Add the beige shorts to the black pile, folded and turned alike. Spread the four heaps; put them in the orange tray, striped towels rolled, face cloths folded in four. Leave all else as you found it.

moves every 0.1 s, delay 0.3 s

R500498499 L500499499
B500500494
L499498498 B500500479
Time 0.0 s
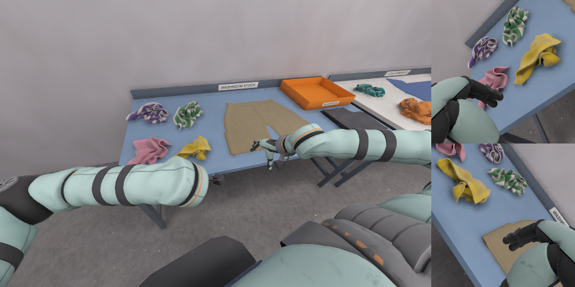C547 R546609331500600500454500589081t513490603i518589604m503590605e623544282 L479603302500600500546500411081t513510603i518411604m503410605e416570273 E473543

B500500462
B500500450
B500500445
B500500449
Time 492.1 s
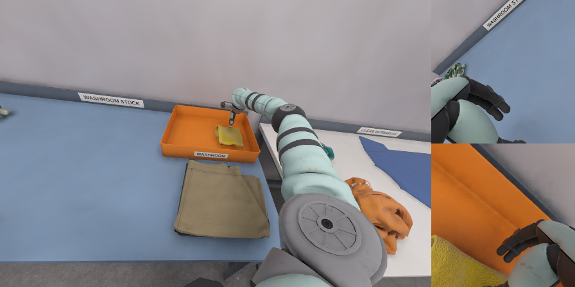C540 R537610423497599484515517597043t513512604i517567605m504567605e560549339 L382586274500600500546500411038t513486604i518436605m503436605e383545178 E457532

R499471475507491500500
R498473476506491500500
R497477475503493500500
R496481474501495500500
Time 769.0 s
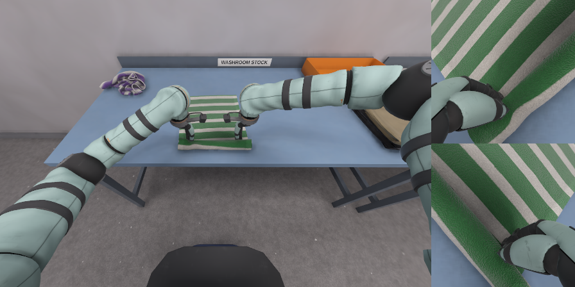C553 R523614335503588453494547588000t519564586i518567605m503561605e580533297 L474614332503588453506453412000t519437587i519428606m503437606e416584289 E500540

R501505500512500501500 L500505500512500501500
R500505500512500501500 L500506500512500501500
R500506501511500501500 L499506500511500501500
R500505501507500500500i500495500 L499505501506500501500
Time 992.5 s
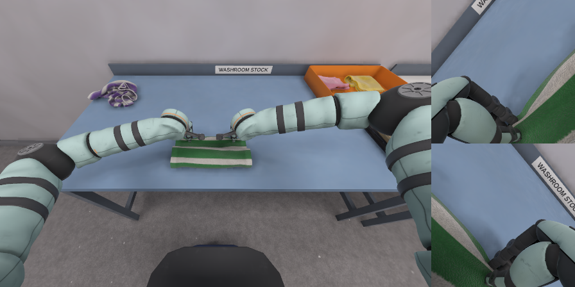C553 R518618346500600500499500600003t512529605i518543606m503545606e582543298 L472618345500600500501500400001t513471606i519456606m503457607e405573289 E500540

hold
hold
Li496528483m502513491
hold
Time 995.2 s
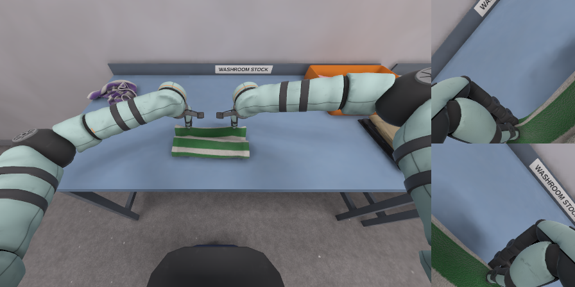C553 R518606353500600493499507600000t513531605i518542605m503544607e581537298 L472606353500600493501493400000t512468605i518458606m503460605e408565292 E500540

R500483506 L500483505
R501483504499500500500 L500483504
R501483504 L500482505500500500500
R500483505 L500483505
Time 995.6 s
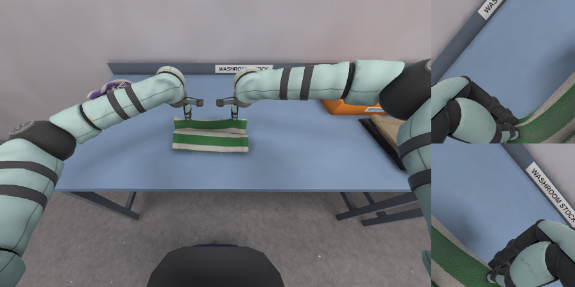C553 R518599357500600492499508600000t513531605i518542605m503544607e579533297 L472599357500600491501491400000t512468605i518458606m503460605e410561294 E500540

R500483505 L500483505
R500483505 L500483505499500500500
R500483505 L500483505
R500483505499500500500 L500483504
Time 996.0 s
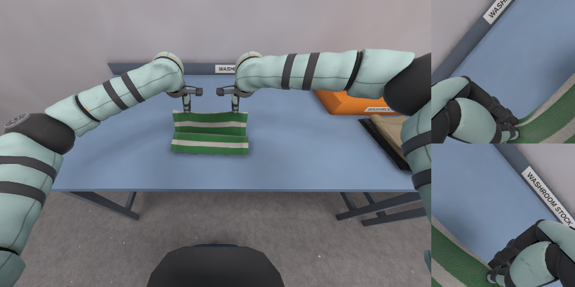C553 R518592360500600491499509600000t513531605i518542605m503544607e578531297 L472592359500600491501491400000t512468605i518458606m503460605e412557295 E500540

R500483504 L500482504
R500482504 L500482504
R500481503 L501481503
R500480502 L500480502
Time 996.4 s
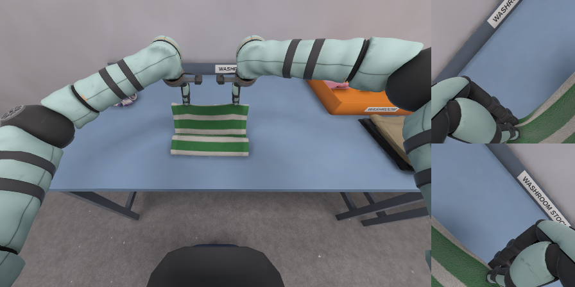C553 R518585362500599489499511599000t513531605i518542605m503544607e577528297 L472585362500599490501490401000t512468605i518458606m503460605e414553296 E500540

R501480502 L500479502
R501480502 L500479502
R500481503 L501481502
R500488501 L500489501
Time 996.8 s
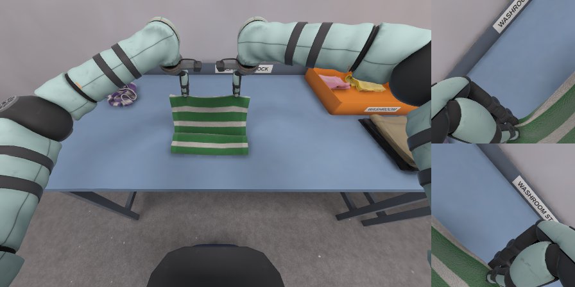C553 R518577364500599489499511599000t513531605i518542605m503544607e575525296 L472577364500599490501490401000t512468605i518458606m503460605e416549297 E500540

L500495499
hold
hold
hold
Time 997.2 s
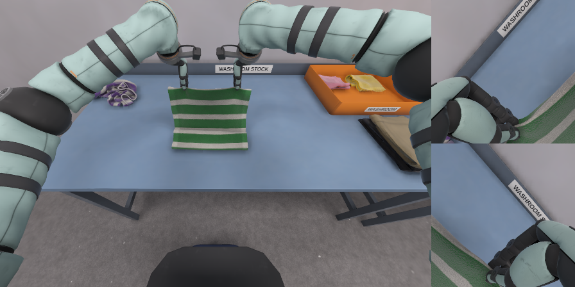C553 R518571365500599489499511599000t513531605i518542605m503544607e574523296 L472571365500599490500490401000t512468605i518458606m503460605e418545298 E500540

hold
hold
hold
L500499498
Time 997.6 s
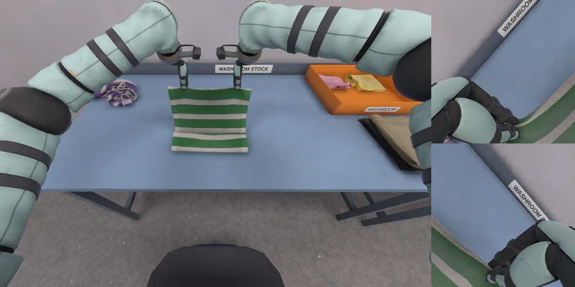C553 R518571365500599489499511599000t513531605i518542605m503544607e574523296 L472571365500600490501490400000t512468605i518458606m503460605e418545298 E500540

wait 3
R500493497 L500493497
R500487496 L500487496
R501485495 L500485496
R501486495 L500486496
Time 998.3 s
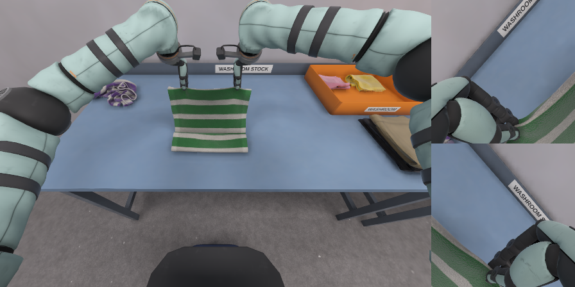C553 R518571365500599489499511599000t513531605i518542605m503544607e574523296 L472572365500600490501490400000t512468605i518458606m503460605e418545298 E500540

R500486496 L500486495
R500486497 L500486496
R500486496 L500486496
R500486495 L500485495
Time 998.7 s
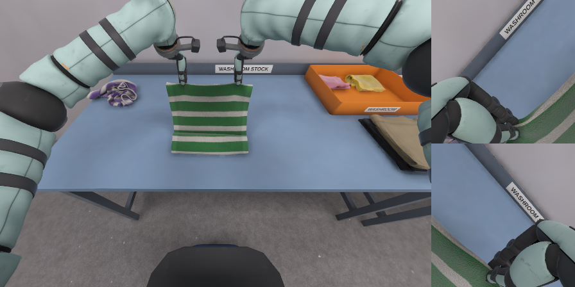C553 R518566364500599490499510599000t513531605i518542605m503544607e575520295 L472566364500600490500490400000t512468605i518458606m503460605e418542298 E500540

R500486495 L500485495
R500486495e497494498 L500486495
R501486495e498493497 L500486496
R501485496 L500486495
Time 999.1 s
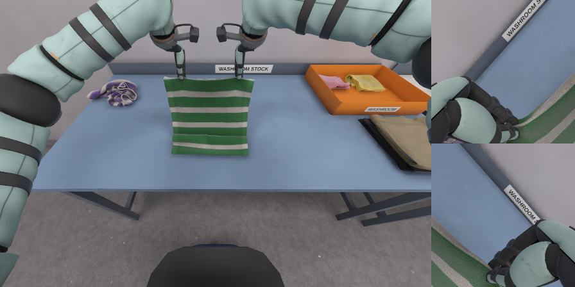C553 R518561363500599489499511599000t513531605i518542605m503544607e575518294 L472561362500600490501490400000t512468605i518458606m503460605e418539297 E500540

R500486496 L500486495
R500486495 L500485495
R501485495 L500486495
R501487495 L501487495
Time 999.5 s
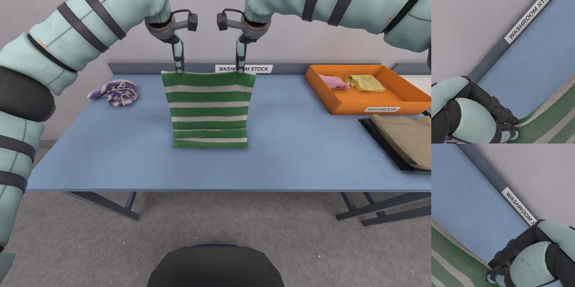C553 R518555361500599490499510599000t513531605i518542605m503544607e574514292 L472555361500600490501490400000t512468605i518458606m503460605e418535297 E500540

R500492497 L500491497
R500496498
L500498499
hold
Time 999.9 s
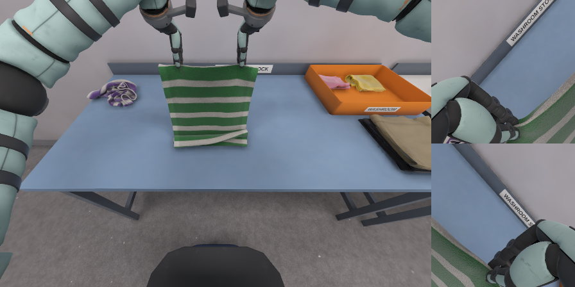C553 R518549360500599490499510599000t513531605i518542605m503544607e574512291 L472550359500600490500490400000t512468605i518458606m503460605e418532296 E500540

hold
hold
hold
hold
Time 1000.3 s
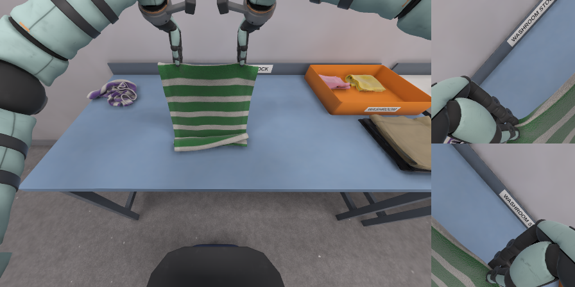C553 R518549360500599489499511599000t513531605i518542605m503544607e574511291 L472549359500599490501490401000t512468605i518458606m503460605e419532296 E500540

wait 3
R500493498 L500493497
R500487497 L500487496
R500484496 L500484496
R500485495 L500485496
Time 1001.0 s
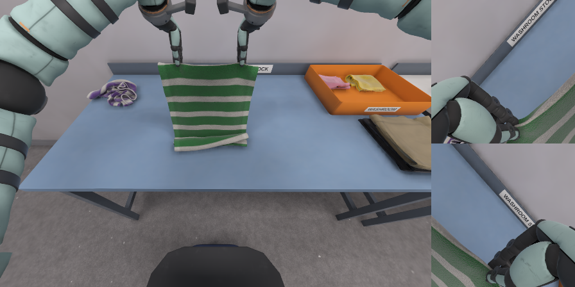C553 R518549360500599489499511599000t513531605i518542605m503544607e574511291 L472549359500600490501490401000t512468605i518458606m503460605e419532296 E500540

R501485496 L500485496
R501485497 L500485496
R500485497 L500485496
R500485496 L500485496
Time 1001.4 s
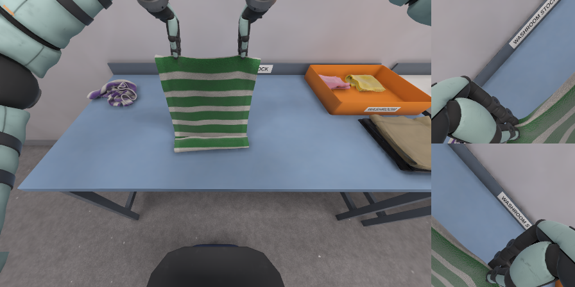C553 R518543359500599489499511599000t513531605i518542605m503544607e573509290 L472543358500600490500490400000t512468605i518458606m503460605e419528296 E500540

R500485496 L500485497
R500486496 L501486496
R501491497 L500491497
L500496498
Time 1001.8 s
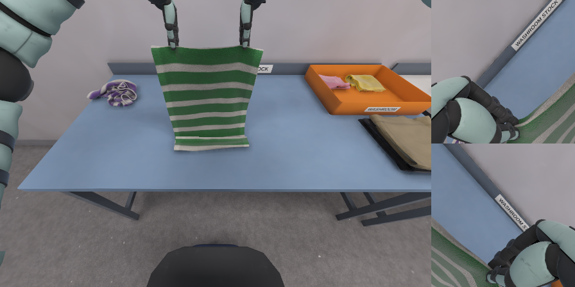C553 R518537358500599489499511599000t513531605i518542605m503544607e572507289 L472537357500599490501490401000t512468605i518458606m503460605e421524295 E500540

hold
R500499499
hold
hold
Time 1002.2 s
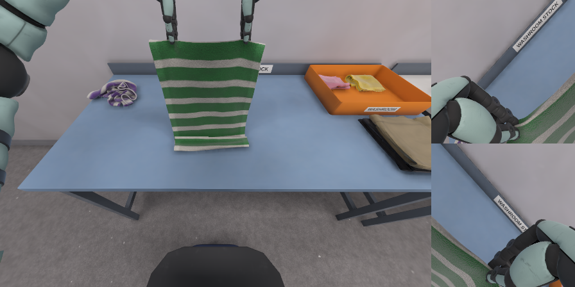C553 R518534357500599489499511599000t513531605i518542605m503544607e571505288 L472534357500600490501490401000t512468605i518458606m503460605e422522295 E500540

hold
hold
hold
hold
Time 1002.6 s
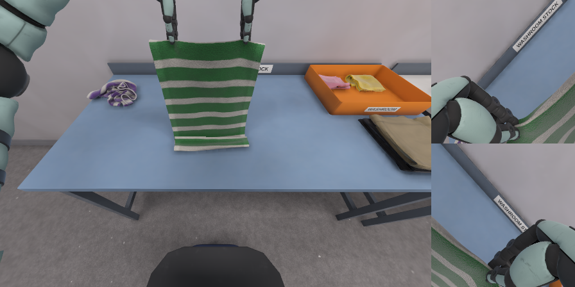C553 R518534357500599489499511599000t513531605i518542605m503544607e571506288 L472534357500600490501490400000t512468605i518458606m503460605e422522295 E500540

hold
hold
hold
hold
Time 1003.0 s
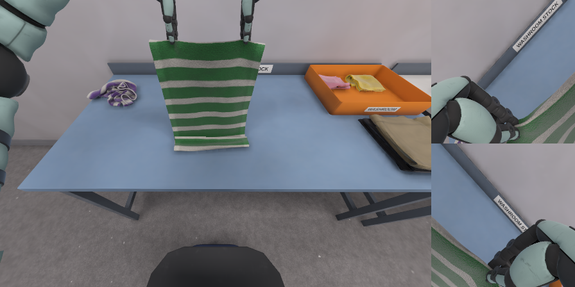C553 R518534357500599489499511599000t513531605i518542605m503544607e571506288 L472534357500600490501490400000t512468605i518458606m503460605e422522295 E500540

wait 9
R500498497 L500498497 B501500500
R501498495 L501498495 B503501500
R501499494 L501499494 B505501500
R501499493 L500499493 B507501500
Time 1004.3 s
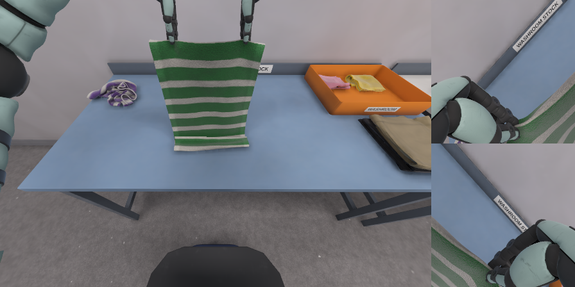C553 R518534357500599489499511599000t513531605i518542605m503544607e571506288 L472534357500600490501490400000t512468605i518458606m503460605e422522295 E500540

R501499491 L501499491 B508501500
R502498489 L501498489 B510501500
R502498487 L501498487 B511501500
R502499486 L502498486 B512502500
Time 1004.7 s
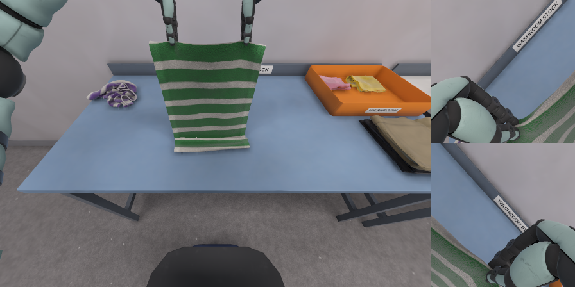C553 R518534355500599490499510599000t513531605i518542605m503544607e573505288 L472534355500600490500490400000t512468605i518458606m503460605e420522295 E500540

R502499485 L502498485 B513502500
R502498485 L502498484499500500500 B514502500
R502498484 L502499484 B515502500
R502498483 L502498484 B516502500
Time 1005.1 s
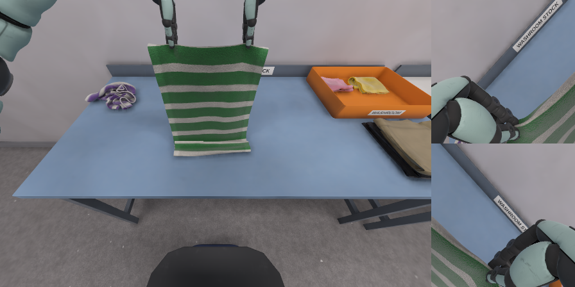C553 R519534350500599490499510599000t513531605i518542605m503544607e577504286 L473534350500600490501490400000t512468605i518458606m503460605e417521293 E500540

R503498484 L502498484 B516502500
R503498484 L502498483 B516502500
R502498483 L502498483 B515502500
R502498482 L502498483 B515502500
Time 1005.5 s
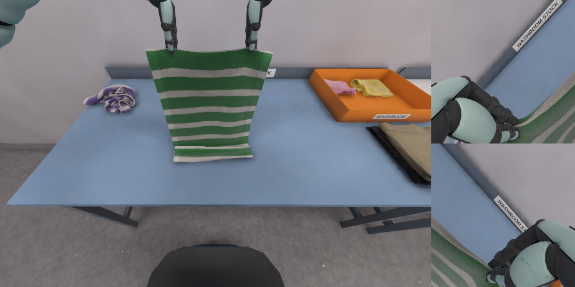C553 R520534344500600490499510599000t513531605i518542605m503544607e581502283 L474534343500599490501490401000t512468605i518458606m503460605e415519291 E500540

R502498483 L502498483 B515502500
R502498485 L502498485 B514502500
R502499487 L501499487 B513502500
R501499487 L501498487 B512501500
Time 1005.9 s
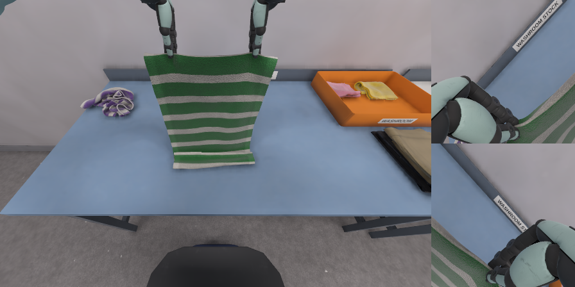C553 R521534337500599490499510599000t513531605i518542605m503544607e585500280 L475534336500599490501490401000t512468605i518458606m503460605e412517289 E500540

R501498488 L502498488 B511501500
R502498489 L502498489 B509501501
R502498491 L501498491 B508501500
R501498492 L500498492 B506501500
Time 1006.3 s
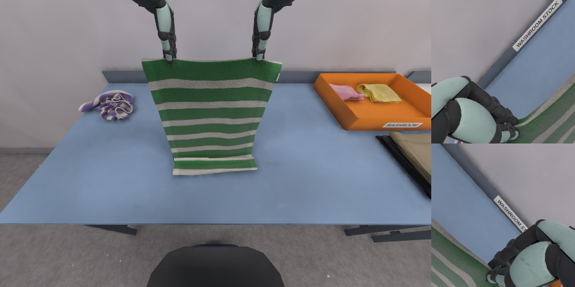C553 R521534331500599490499510599000t513531605i518542605m503544607e588499277 L475534330500599490501490401000t512468605i518458606m503460605e410515287 E500540

R501498494 L501498494 B504501500
B503500500
L500498497
hold
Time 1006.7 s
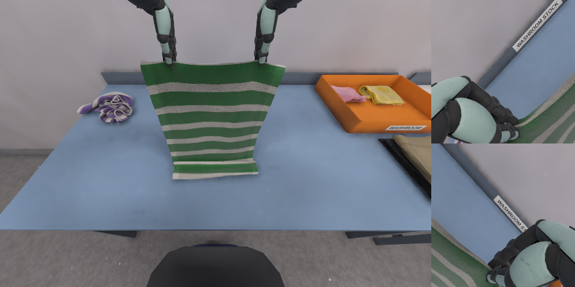C553 R522534327500599490499510599000t513531605i518542605m503544607e589498275 L476534327500599490501490401000t512468605i518458606m503460605e409513286 E500540

R500499498
hold
hold
hold
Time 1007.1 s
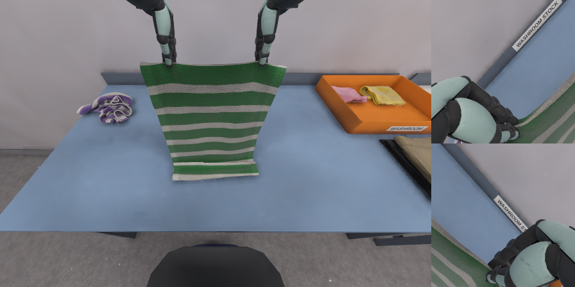C553 R522534327500599490499510599000t513531605i518542605m503544607e589498275 L476534326500599490501490401000t512468605i518458606m503460605e409513286 E500540

hold
hold
R500506506 L500506506
R500513513501500500500 L500513514501500500500
R500516517 L499516517
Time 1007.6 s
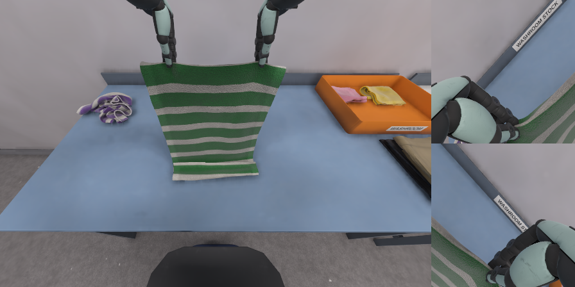C553 R522534327500599489499511599000t513531605i518542605m503544607e589498275 L476534326500599490501490401000t512468605i518458606m503460605e409513286 E500540

R499516517502500500500 L499516517502500500500
R499516516 L500516516
R500515515 L500515515
R500515515502500500500 L500515515502500500500
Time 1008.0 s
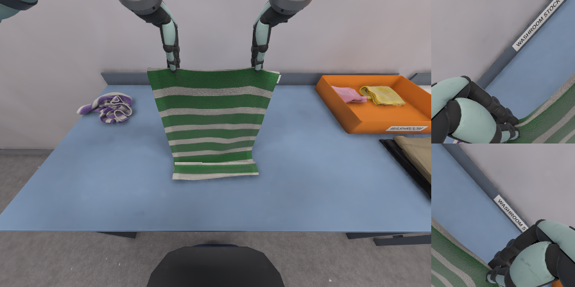C553 R522540333500600490499510600000t513531605i518542605m503544607e589501278 L476540333500600490501490400000t512468605i518458606m503460605e410517288 E500540

R500516516 L500516516
R500516516 L500516516502500500500
R500516516502500500500 L499516516
R500516516 L499515516
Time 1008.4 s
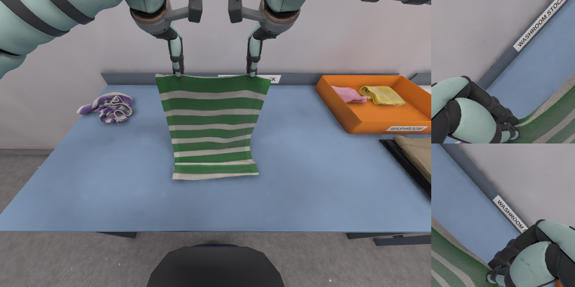C553 R522548341500600492499508600000t513531605i518542605m503544607e587506283 L476548341500600492501492400000t512468605i518458606m503460605e410524291 E500540

R500515516 L500515516502500500500e506520507
R500515516502500500500 L500515515
R500516516 L500516515502500500500
R500516515502501501500 L500516516
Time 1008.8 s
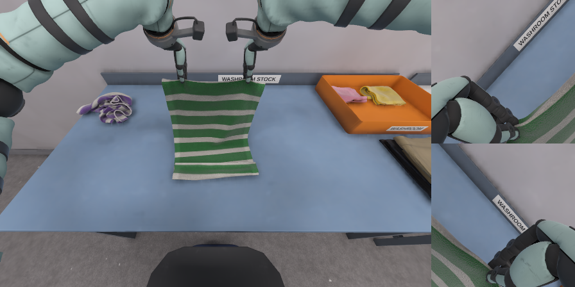C553 R522556349500600494499506600000t513531605i518542605m503544607e586511287 L476555348500600494501494400000t512468605i518458606m503460605e412531294 E500540

R500515515 L500516516502500500500
R500516516503500500500 L500516516503500500500
R500518517 L500518516503500500500
R500518517503500500500 L499518517503500500500
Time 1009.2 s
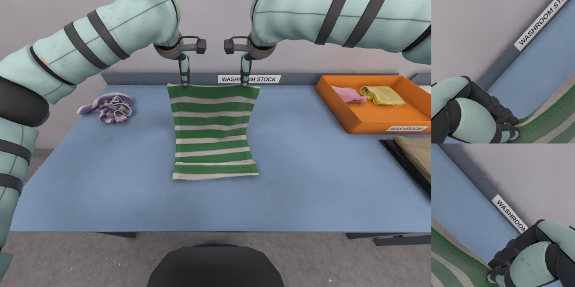C553 R522563356500600496500504600000t513532605i518542605m503544607e584517290 L476563356500600496501496400000t512468605i518458606m503460605e414538296 E500540

R500519517504500500500 L500518517504500500500
R501519517504500500500 L500518516504500500500
R500518516504500500500 L500518516504500500500
R500518516504500500500 L499518517504500500500
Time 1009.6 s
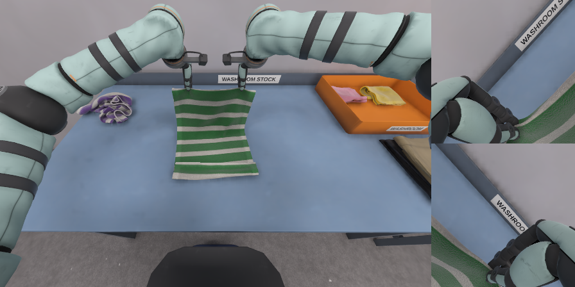C553 R521572365500600499499501600000t513532605i518542605m503544607e581523294 L476572364500600499501499400000t512468605i518458606m503460605e417544297 E500540

R500519516504500500500 L500519516504500500500
R500518516504500500500 L500519516504500500500
R500518517504500500500 L500518517503500500500
R500518517504500500500 L500518517503500499500
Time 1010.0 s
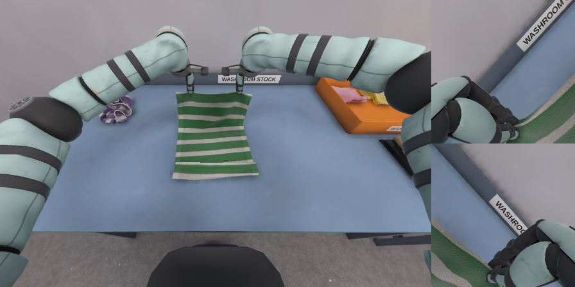C553 R522581373500600504499496600000t513532605i518542605m503544607e578530297 L476581373499600504500504400000t512468605i518458606m503460605e419550298 E500540

R500518516504500501500 L500519516504500499500
R500518514504500501500 L500518514504500500500
R500517513504500500500 L500517513504500500500
R500517513504500500500 L500517512505500500500
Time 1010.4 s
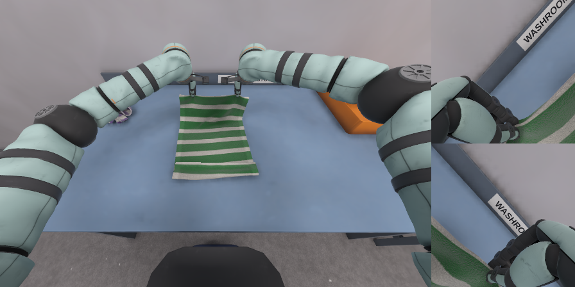C553 R521590381500600509499491600000t513532605i518542605m503544607e574537299 L476590381500600508501508400000t512468605i518458606m503460605e424555299 E500540

R500517512504500500500t506539476 L499516512505500500500
R499517512504500500500 L500517513504500500500
R500517512504500500500 L500517513504500500500
R501517513504500500500 L500517512504500500500
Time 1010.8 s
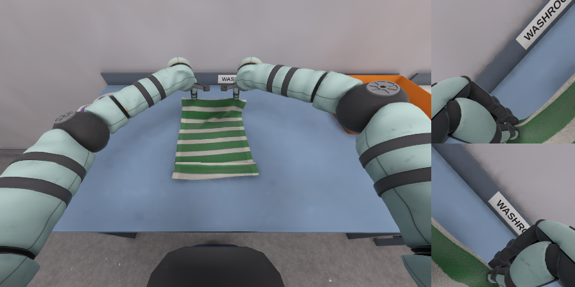C553 R521599388500599514499486599000t513532605i518542605m503544607e569544301 L475599388500599514500514401000t512468605i518458606m503460605e428560299 E500540

R500517512504500500500 L500517511504500500500
R500516509 L500516509
R500516506502500500500 L500515506502500500500
R500515505503500500500 L499515505502499500500
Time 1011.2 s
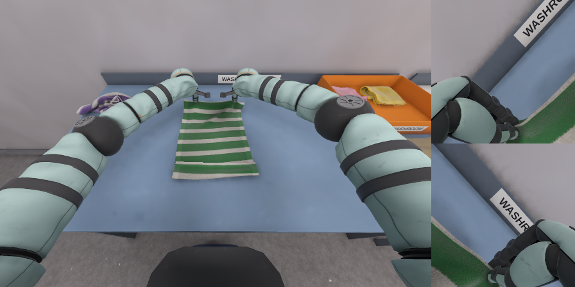C553 R521607395500598519499481598000t513532605i518542605m503544607e562552301 L476607394500598519500519402000t512468605i518458606m503460605e434563300 E500540

R500514503 L499514504502499500500
R500507501 L500507501
hold
hold
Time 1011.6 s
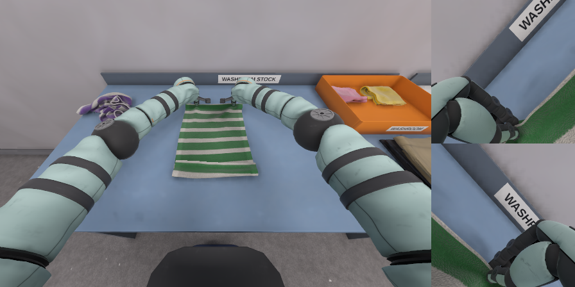C553 R521615399500598522499478598000t513532605i518542605m503544607e554559301 L475615399500598522501522402000t512468605i518458606m503460605e443566299 E500540

hold
hold
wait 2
L499497495
hold
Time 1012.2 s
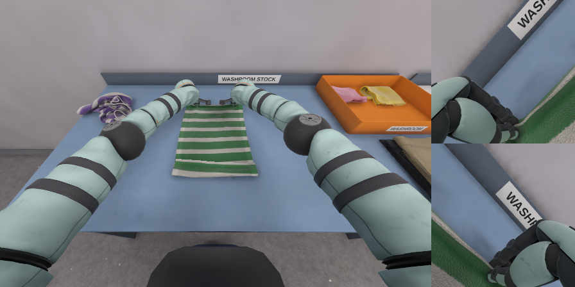C553 R521617400500597522499478597000t513532605i518542605m503545607e549562300 L476617399500597522501522403000t512468605i518458606m503460605e446566299 E500540

hold
hold
Rt505535480i497478488m501485491 Lt506464479i496524486m501510493
Rt502517492i499494496m500498496 Lt503483492i498508495m501498498
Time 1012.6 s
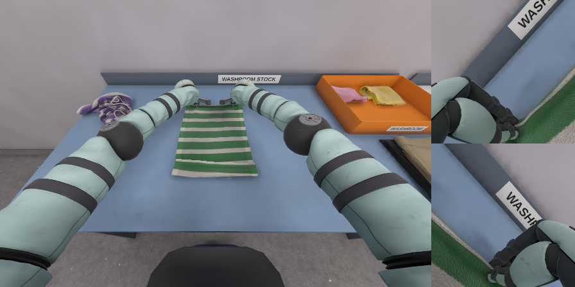C553 R521617400500597522499478597000t513532605i518542605m503545607e549562300 L475617399500597522501522403000t512468605i518458606m503460605e445567299 E500540

Rt500493499i500515501m500512498 Lt501507499i499487501m500485500
Rt500484500i500520500m500514499 Lt500517500i500481501m499480501
Rt500481500i499520499m501517499 Lt500519500i500481499m500483500
Rt500483500i499512499m500511500 Li500487499m500488500
Rt500494500i500504500m500505500 Lt500505500i500496499m500495500
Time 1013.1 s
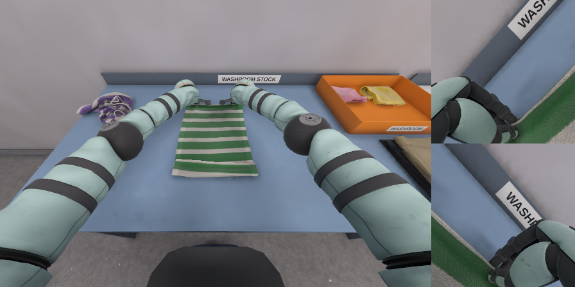C553 R521617400500597522499478597006t512531604i518548606m503550605e549562300 L475617399500597522501522403004t513468604i517452606m504452605e445567299 E500540

Rt500498500 Lm500498500
Rm500499500
Ri500499500 Lm500501500
hold
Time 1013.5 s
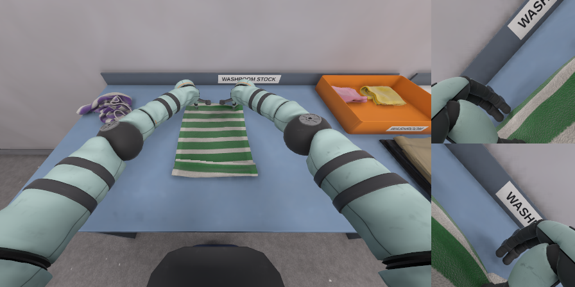C553 R521617400500597522499478597036t513515604i518563605m503563605e549562300 L475617399500597522501522403035t513484604i518437605m503437605e445567299 E500540

hold
Rt500501500
hold
hold
hold
hold
Rt501501501
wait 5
R501483494499500500500t500498499i500502500m500502500 L500483495499500500500t500503500i500497500m500497500
R501469490t500492499i500507500m500507500e523477506 L500469491498500500500t500508500i500492500m500491500
R500470481498500500500t500489499i500510500m500510500e531472504 L499470482498500500500t500510500i500490500m500490500
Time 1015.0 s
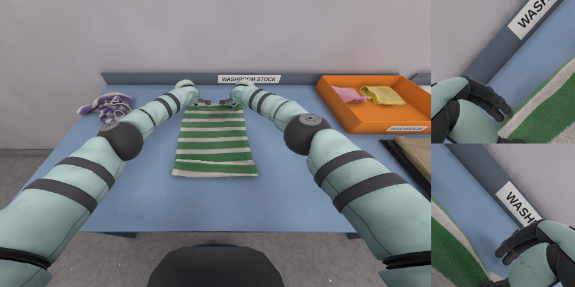C553 R521617400500597522499478597034t513517605i518563605m503563605e549562300 L475617399500597522501522403034t513484604i518437605m503438605e445567299 E500540

R501477471497500500500e534475501 L499477472498500500500m500492500e466496499
R501481468497500500500 L499481469497500500500
R501481468497500500500 L500482469
R500488466 L500489467498500499500
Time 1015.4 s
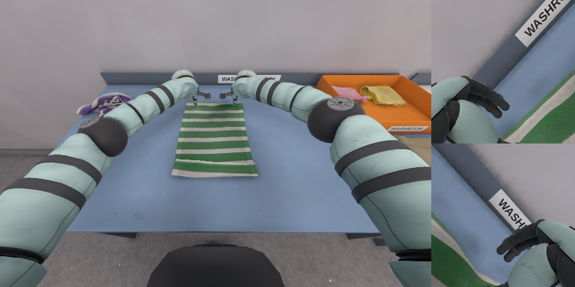C553 R521607395500598520499480598048t513509604i518570605m503570605e559553301 L475606394499598520501520402049t513491605i518429606m503430605e436564299 E500540

R500495465 L500495465498500499500
R500498465498500500500 L500498465498501500500
R501498465e516490495 L500499466e483501494
R501497465498500500500 L500499466498500500500
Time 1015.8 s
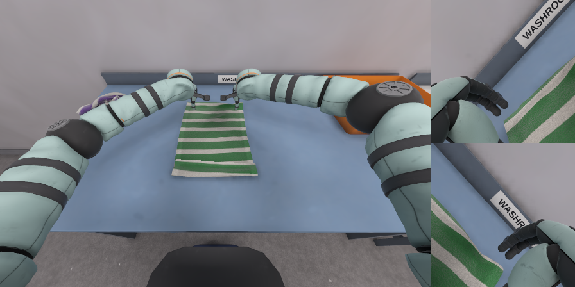C553 R521601381500598518499482598055t513506604i518573605m503573605e573544300 L475601380500598518501518402054t513494604i518427605m503427605e422564298 E500540

R500497465 L500499465
R500498465498500500500 L500498465498500500500
R500498465 L500498465
R500498465 L501498465498500500500
